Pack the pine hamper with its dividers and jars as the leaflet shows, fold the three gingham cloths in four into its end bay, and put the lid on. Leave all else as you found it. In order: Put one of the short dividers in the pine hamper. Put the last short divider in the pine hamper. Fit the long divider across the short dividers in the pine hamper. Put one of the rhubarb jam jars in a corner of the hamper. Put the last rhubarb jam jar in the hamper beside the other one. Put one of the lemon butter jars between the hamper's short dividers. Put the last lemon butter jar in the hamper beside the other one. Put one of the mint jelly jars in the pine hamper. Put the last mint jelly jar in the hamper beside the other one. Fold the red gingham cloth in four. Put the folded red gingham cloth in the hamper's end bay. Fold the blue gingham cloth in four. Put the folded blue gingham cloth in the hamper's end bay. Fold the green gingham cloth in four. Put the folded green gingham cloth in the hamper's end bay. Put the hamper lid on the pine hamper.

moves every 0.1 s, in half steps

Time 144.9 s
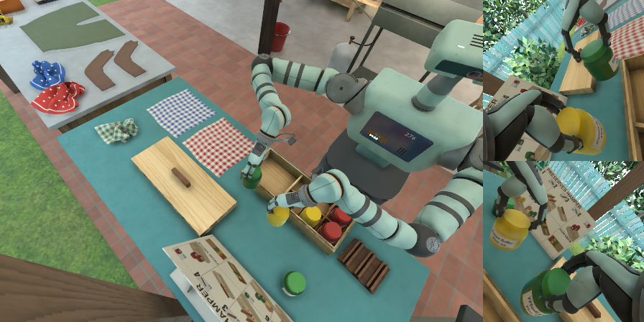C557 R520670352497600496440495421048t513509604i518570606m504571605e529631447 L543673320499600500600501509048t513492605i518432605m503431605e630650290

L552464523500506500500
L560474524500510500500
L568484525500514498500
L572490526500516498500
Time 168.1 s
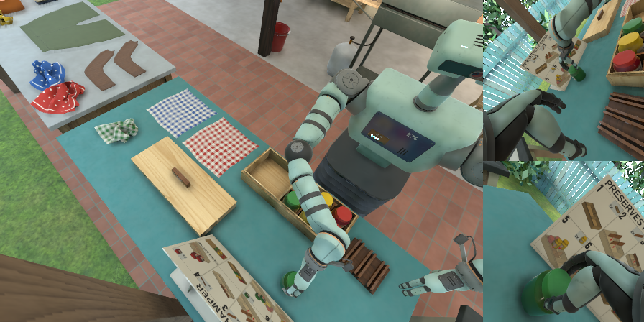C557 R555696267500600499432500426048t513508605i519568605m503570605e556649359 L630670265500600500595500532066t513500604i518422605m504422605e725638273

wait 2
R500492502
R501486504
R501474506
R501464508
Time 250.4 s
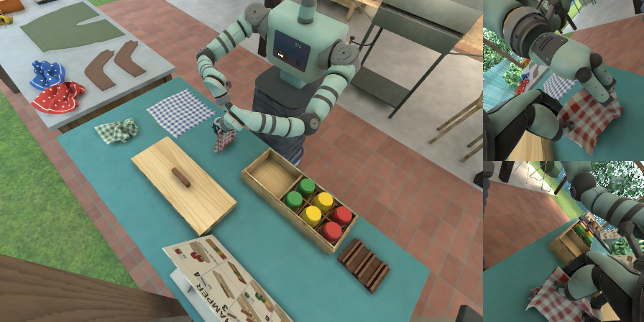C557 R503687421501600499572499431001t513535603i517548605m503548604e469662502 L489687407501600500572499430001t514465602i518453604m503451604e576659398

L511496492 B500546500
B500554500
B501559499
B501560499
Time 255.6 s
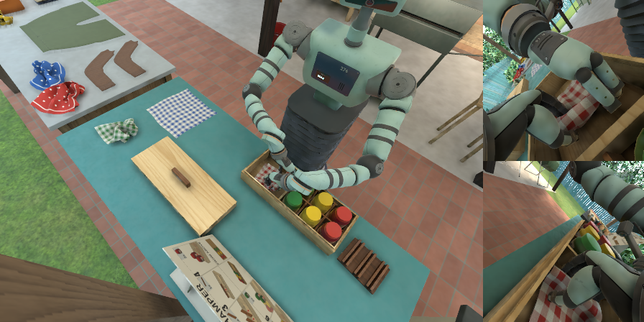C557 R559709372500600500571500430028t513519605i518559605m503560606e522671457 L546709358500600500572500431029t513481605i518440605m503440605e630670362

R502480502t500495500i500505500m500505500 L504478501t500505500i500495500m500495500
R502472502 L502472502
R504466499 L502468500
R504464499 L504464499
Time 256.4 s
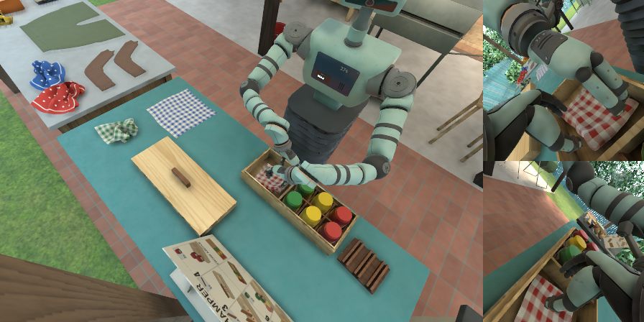C557 R559694371500600499571500430049t513509605i518570606m503571606e519665454 L546694357500600499572500431050t512492605i518429605m503429606e630664358

R497446506 L499444506
R497456505 L499454504
R499468504e499490494 L499468504
R498482502 L499482504
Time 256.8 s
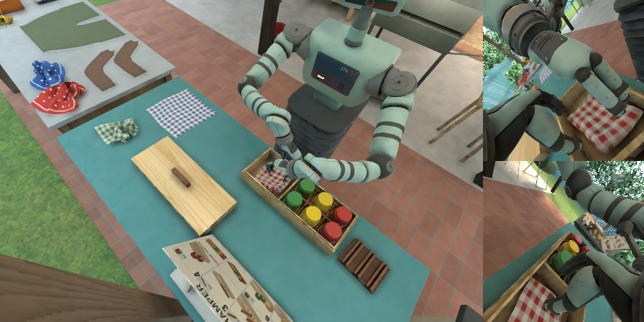C557 R559686372500600499571500430052t513507605i518572606m503572606e516660453 L545686358500600499572500431053t512493605i518428605m503428605e629659355

R500492502
hold
hold
hold
B500497500
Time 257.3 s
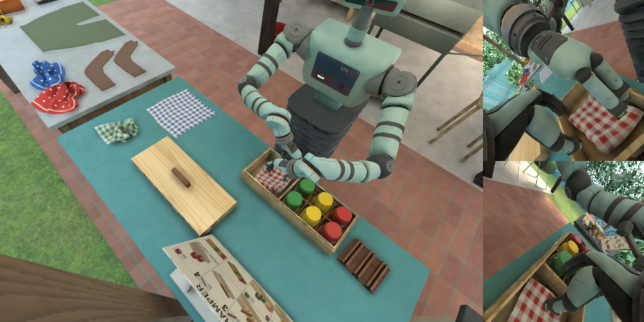C557 R559685372500600499571500430052t513507605i518572606m503572606e517660453 L545686358500600500572500431053t512493605i518428605m503428605e629659355

B500490500
B500481500
B499473500
B499466500
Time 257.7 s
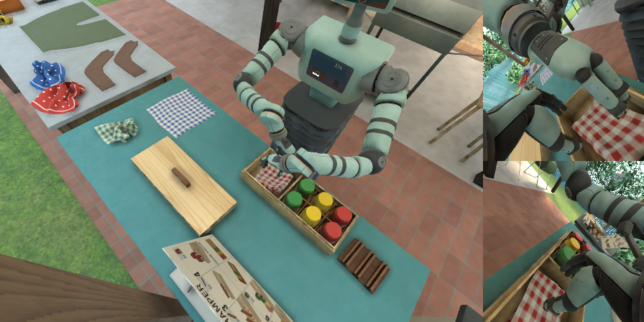C557 R552685378500600500571500430052t513507605i518572606m503572606e511660458 L539686364500600500572500431053t512493605i518428605m503428605e623659361

B499459500
B499453500
B499447500
B499442500
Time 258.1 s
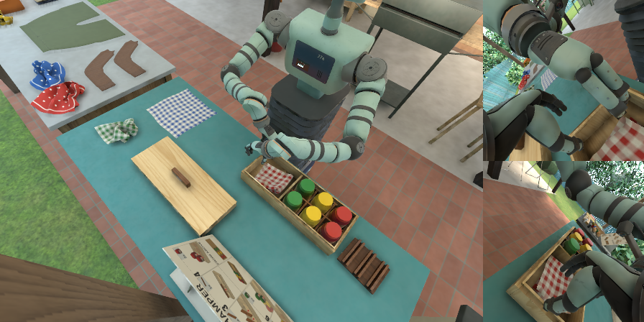C557 R539685391500600500571500430052t513507605i518572606m503572606e496660472 L526686377500600500572500431053t512493605i518428605m503428605e609659375

B499438500
B499434500
B499432500
B499430500
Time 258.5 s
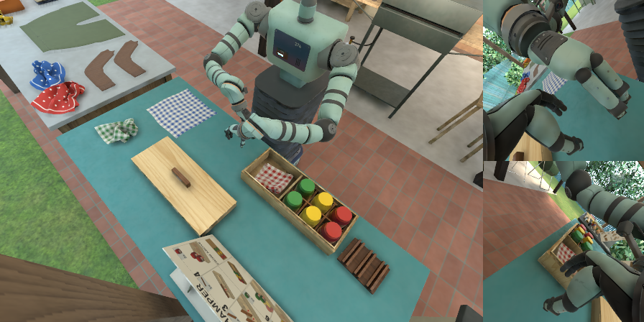C557 R515685413500600499571500430052t513507605i518572606m503572606e476660492 L502685400500600500572500431053t512493605i518428605m503428605e588659394

B499430500
B499430500
B499432499
B499434499
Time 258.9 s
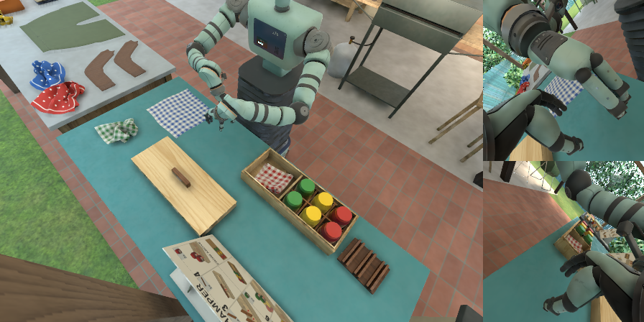C557 R493685435500600499571500430052t513507605i518572606m503572606e453660513 L479685421500600499572500431053t512493605i518428605m503428605e566659415

B499437500
B499441500
B499447500
B499452500
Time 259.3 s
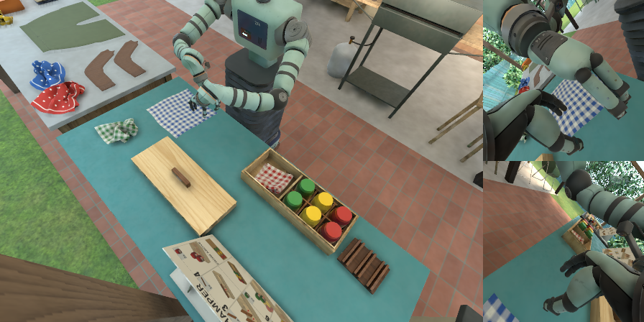C557 R474685452500600499571499430052t513507605i518572606m503572606e435660531 L461685438500600499572499431053t512493605i518428605m503428605e547659433

B499458500
B499465500
B500473500
B500481500
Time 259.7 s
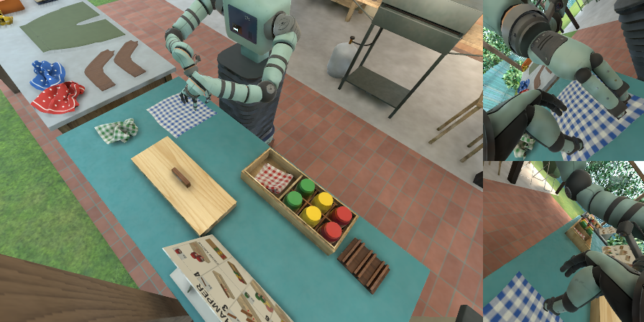C557 R464685462500600499571499430052t513507605i518572606m503572606e423660542 L451685449500600499572499431053t512493605i518428605m503428605e536659444

B500489500
hold
hold
hold
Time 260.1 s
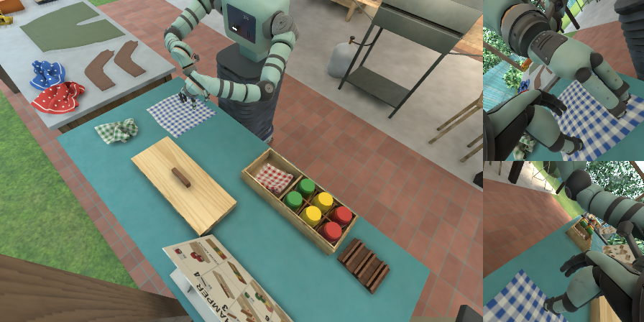C557 R463685463500600499571500430052t513507605i518572606m503572606e421660544 L450686449500600500572500431053t512493605i518428605m503428605e534659446

hold
hold
R493500507500506500500t500498500i500502500m500501500 L499498504500496500500t500501500i500499500m500499500
R485502510500512500500t500494500i500505500m500505500 L500502502500490500500t500506500i500494500m500495500
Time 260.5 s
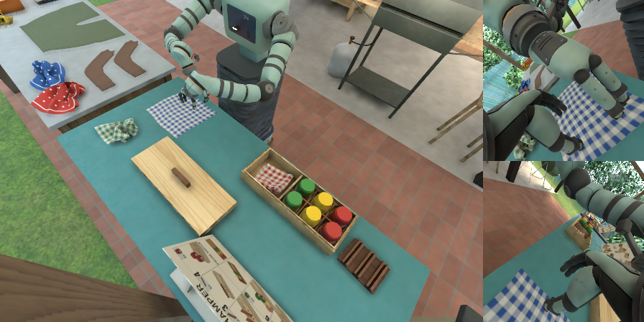C557 R463686463500600500570500429053t513507605i518572606m503572606e421660544 L450686449500600500573500432053t512493605i518428605m503428605e534659446

R474506516500520500500i500505500 L504506501500480500500
R465510521500526500500 L504510501500472500500i500496500
R459512524500532500500 L503512504500468500500
R455512524500534500500 L503514504500468500500
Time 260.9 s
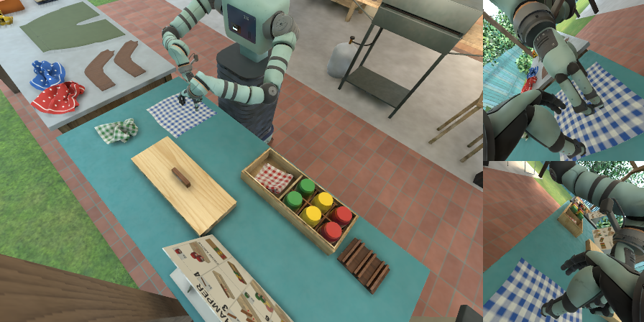C557 R455688467500600500555500417063t513502605i518577606m503577606e416663551 L450688449500600500585500447063t512499605i518423606m503423605e538662446

R455514526500534500500 L502514502500468500500
R455514526500534500500 L502514502500468500500
R455512524502534500500 L502512502500468500500
R455514524502534500500 L502512502500466500500
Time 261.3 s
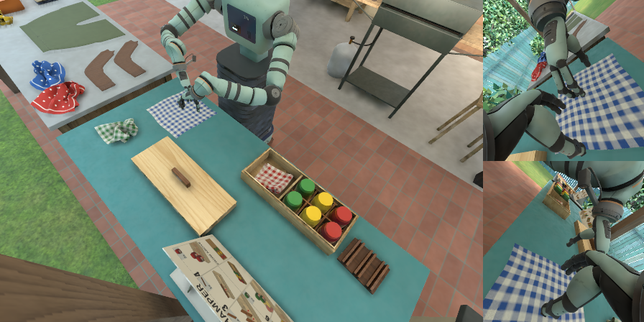C557 R444692472500600500528500404063t513501605i518577606m503577606e412665560 L451692449500600500596500473064t512499605i518423606m503423605e542665447

R455514524500534502500 L502514502500466500500
R455514524500534502500 L505514503500468498500
R459514524502534500500 L503512504498468498500
R463514521500534500500t500496500i500505500m500505500e501516524 L502514502498468500500t500503500i500496500m500496500
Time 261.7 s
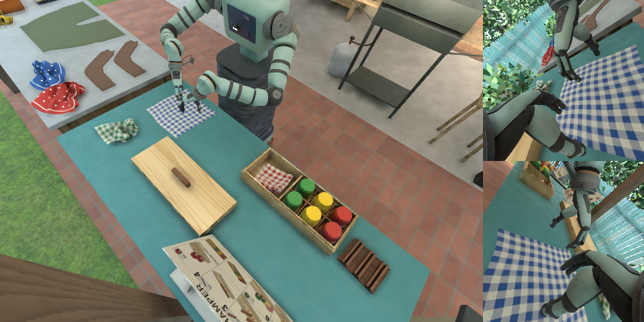C557 R434696477500600501502501400064t513501605i518577606m503577606e410667568 L451696449501600500600499498064t512499605i518422606m503423605e545667448

R468516518500534500500t500494500i500506500m500506500 L502516502500466500500t500505500i500494500m500494500
R470516516500534502500 L502516502500466500500
R472516516500536502500 L504516501500468500500i500498500e498524516
R474516518500536500500 L504516501500468500500e496524519
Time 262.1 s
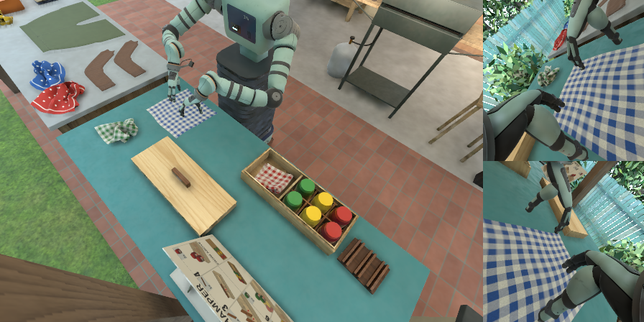C557 R428700480500600501479501402075t513495605i518583606m503583606e411671572 L451700449501600501598499520074t512504605i518417605m503418606e546672451

R474516516500534500500 L502516502498466500500
R474516516500534502500 L503518504498468500500
R474516516500534502500 L502516502500468500500
R474518516500534500500 L502516502500468500500
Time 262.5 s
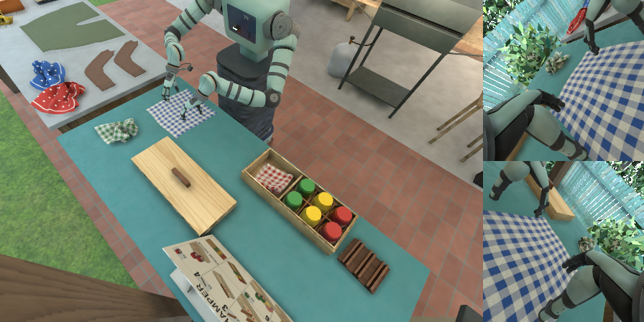C557 R422704483501600501454501411075t513495605i518583606m503583606e413674575 L452704449501600501590499544075t512504605i518417606m503417605e545676454

R476518515500534500500 L502518502498468500500
R476516515500532502500 L502516502498470500500
R480514513500528502500 L503514504500476500500
R485514510500522500500 L502514502500482500500
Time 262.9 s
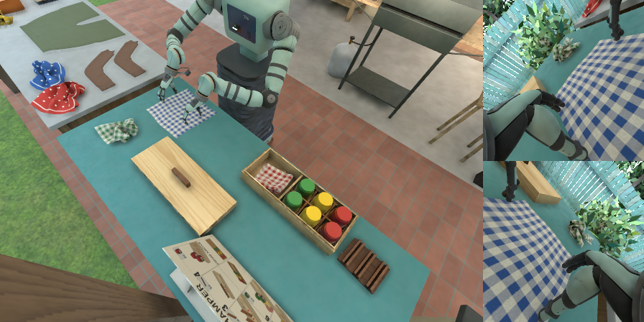C557 R416709486501600500433501426075t513495605i518583606m503583606e415677576 L452709449501600501577499564075t512504605i518417606m503417605e543680458

R493516507500512500500 L502516502500488500500
R501514504500506502500 L502514502500492500500
R502512502500506502500 L500512502
R500512502 L500512502500496500500
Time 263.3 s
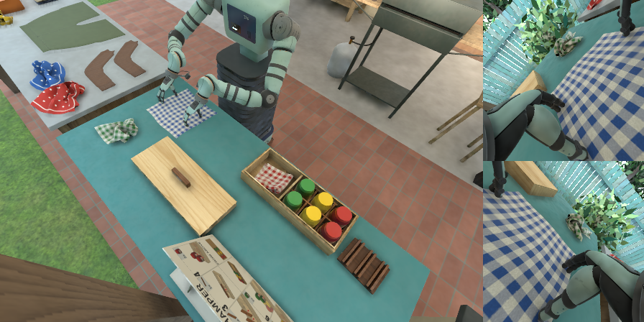C557 R415712487501600501428501430075t513495605i518583606m503583606e417679576 L452712449501600501573499568075t512504605i518417606m503417605e542682460

R500510502500502500500 L502508502
R500504502500502500500 L502504500
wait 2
R502498500 Lm500499500
R502500500 L502500502
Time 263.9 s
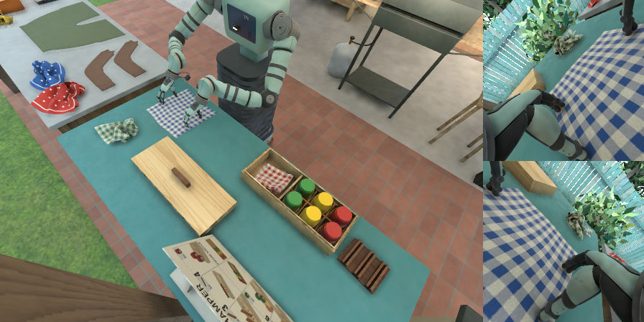C557 R415714487501600501428501431075t513495605i518583606m503583606e418680576 L452714449501600501573499569074t512504605i518417606m503418605e542682461

R502502502t500502501i500498501
R500504502t500507501i500495501m501498500
Rt500512502i499492501m501496500 L500502500
hold
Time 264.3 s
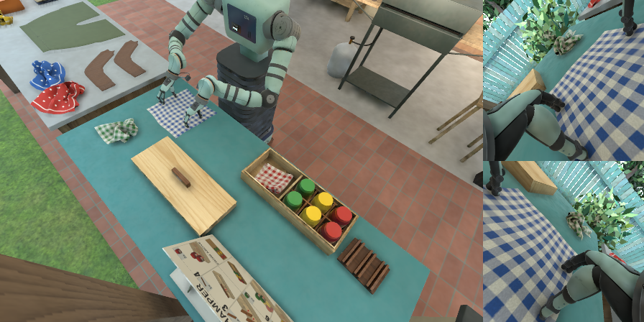C557 R415714487500600500428500431068t513500606i518579606m503582605e418680576 L452714449501600501573499569075t512504605i518417606m503417605e542682461

Lt501498500i500502500m500502500
R500504502t501506500i500496500m500497500 Li500501500
Lt500493501i500504501m500503501
Lt500501500i500499500m500501501
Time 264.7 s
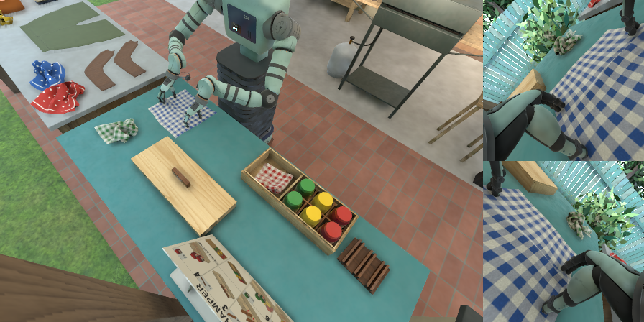C557 R415714487501600500428501431060t512505606i517576606m504579605e418680576 L452714449500600501573499569071t513501605i518418606m504418605e542682461

Rt501505500i500496500m500498500 L502502502t500497500i500503500m500503500
Rt501506500m500497500 Lt500501499i500500499
R500502502i500496500 Lt500498499i500503499m500505500
Ri500496500m500497500 L500502502t500499500i500501500m500502501
